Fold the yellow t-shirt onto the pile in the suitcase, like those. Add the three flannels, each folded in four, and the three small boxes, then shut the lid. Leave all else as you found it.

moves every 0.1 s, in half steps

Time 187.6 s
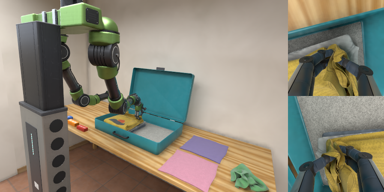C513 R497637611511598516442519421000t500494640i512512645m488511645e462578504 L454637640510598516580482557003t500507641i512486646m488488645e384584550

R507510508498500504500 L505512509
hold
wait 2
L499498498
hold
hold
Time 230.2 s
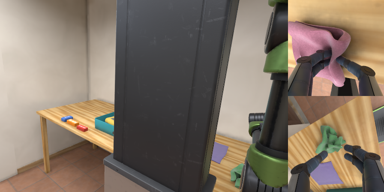C513 R643609428510598515420516443038t500472646i512527647m488527647e579573338 L562654455490599508582513444006t500509639i512485644m488486644e490573407

L486512504t500483493i500518493m500518493
L486512504t500483491i500519492m500518492
L486512504498500501500t500482491i500519492m500519492
Li500520492
L489510502
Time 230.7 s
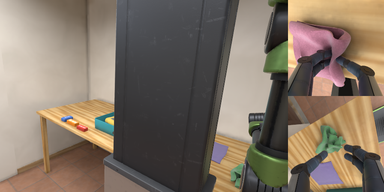C513 R643609428510598515420516443038t500472646i512527647m488527647e579573338 L561654456490599508582512444005t500508639i512486644m488486644e490573406

Lm500519492
hold
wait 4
L491500501
L491488501
L490474503t500481491m500520492
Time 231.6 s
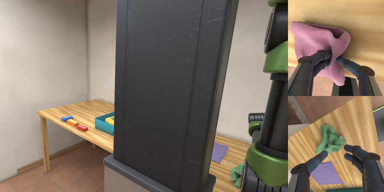C513 R643609429510598514420516443038t500472646i512527647m488527647e579573338 L560653456490599507582513444005t500508640i512487645m488487644e490573406

L491460505i500520491
L492444507499498498500t500481490m500520491
L493430508498494497500t500480489i500521490m500521490
L494418513496488493500
L491410517494484490500
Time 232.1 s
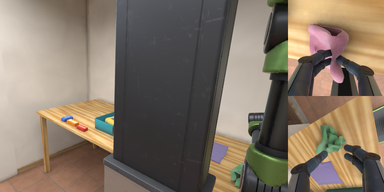C513 R643609429510598514420516443038t500472646i512527647m488527647e579573338 L559641458492600505584510447004t500508640i512487645m488486645e488573404

L490406522493482488500
L488402523493480488500
L487402529496476489500
L485402534497474490500
L482406541499468491500
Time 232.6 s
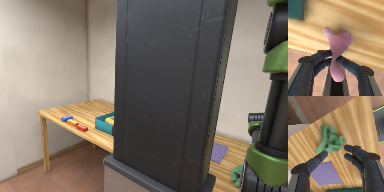C513 R643609429510598514420516443038t500472646i512527647m488527647e579573338 L557622464500600501592501460004t500508640i512487645m488487645e488573402

L482408548502462492500
L478412554505458493500
L476414558506456494500
L474420562508456493500
L472426563506454494500
